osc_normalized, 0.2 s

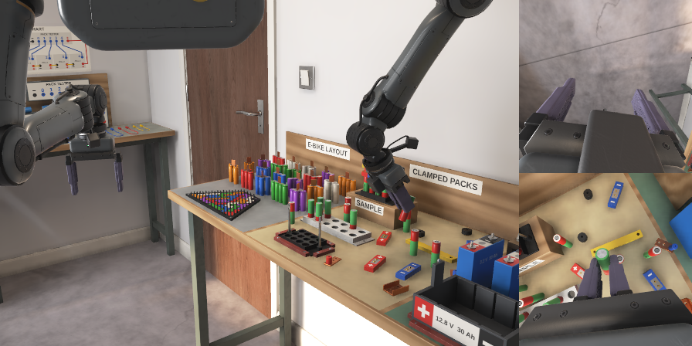R 132 -543 125, 7 -55 -83, -99 -13 0, 17. L 260 187 184, 0 0 -100, 0 -100 0, 94. Base. Camera -907 2 523, 95 -17 -27, -18 -98 -2

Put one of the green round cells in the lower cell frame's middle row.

[-0.016, 0.026, -0.022, -0.076, -0.014, 0.075, 1.00, 0.000, 0.000, 0.000, 0.000, 0.000, 0.000, -1.00, 0.000, 0.000, 0.000]
